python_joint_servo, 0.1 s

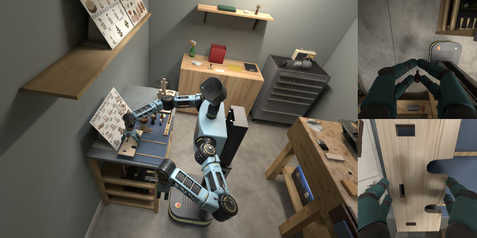R joints 79 3 -86 50 -101 85 48, 569 -15 56, 0 0 -100, -100 2 0, 101, tips 19 -58 131, 19 59 132, -19 60 131, -19 -58 132. L joints 105 115 -83 136 -80 109 -68, 261 418 219, 0 1 -100, 0 -100 -1, 0, tips 19 6 130, 19 -7 130, -19 -13 131, -19 12 131. Torso joints 687. Base. Camera 229 875 1155, 1 -74 -67, -99 -11 11
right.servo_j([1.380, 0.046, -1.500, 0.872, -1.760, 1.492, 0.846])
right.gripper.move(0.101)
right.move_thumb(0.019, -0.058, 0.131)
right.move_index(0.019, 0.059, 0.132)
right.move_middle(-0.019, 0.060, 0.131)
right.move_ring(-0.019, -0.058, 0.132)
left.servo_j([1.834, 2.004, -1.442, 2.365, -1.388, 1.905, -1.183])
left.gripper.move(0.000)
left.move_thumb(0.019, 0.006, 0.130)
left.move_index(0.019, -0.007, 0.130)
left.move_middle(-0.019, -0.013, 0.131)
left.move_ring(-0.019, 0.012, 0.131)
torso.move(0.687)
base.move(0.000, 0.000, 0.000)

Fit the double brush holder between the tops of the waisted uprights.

right.servo_j([1.381, 0.046, -1.499, 0.873, -1.759, 1.493, 0.846])
right.gripper.move(0.086)
right.move_thumb(0.019, -0.033, 0.133)
right.move_index(0.019, 0.020, 0.133)
right.move_middle(-0.019, 0.020, 0.132)
right.move_ring(-0.019, -0.022, 0.133)
left.move_thumb(0.019, 0.004, 0.129)
left.move_index(0.019, -0.004, 0.129)
left.move_middle(-0.019, -0.007, 0.130)
left.move_ring(-0.019, 0.007, 0.130)
